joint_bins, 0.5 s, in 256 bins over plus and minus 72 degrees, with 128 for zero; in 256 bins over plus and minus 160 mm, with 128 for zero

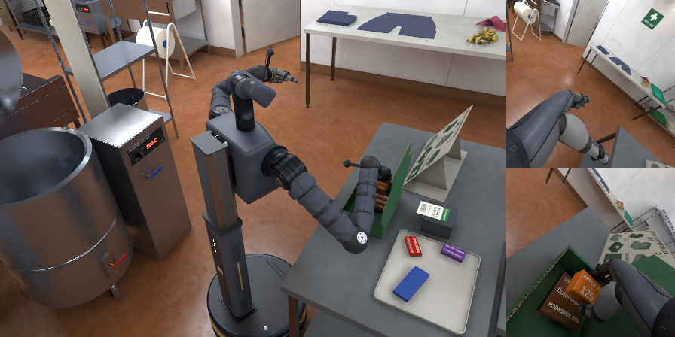R joints 18 51 -17 122 43 -76 10, 503 -285 928, 9 -13 -99, 92 40 3, 43, tips 15 16 124, 21 74 125, 3 74 125, -13 73 122, -28 72 110. L joints 73 61 -36 139 49 -109 146, 492 266 1242, 78 -42 -46, -37 -91 19, 96, tips 15 12 123, 21 -106 124, 4 -106 125, -13 -107 122, -28 -104 102. Torso joints 706. Base. Camera -591 -1058 2104, 41 66 -63, 81 -58 -8

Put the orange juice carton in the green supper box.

119 125 125 122 119 141 126 73 128 128 128 128 128 128 128 128 128 128 128 128 128 128 128 128 128 128 128 128 128 128 255 128 128 128 128 128 128 128 128 128 128 128 128 128 128 128 128 128 128 128
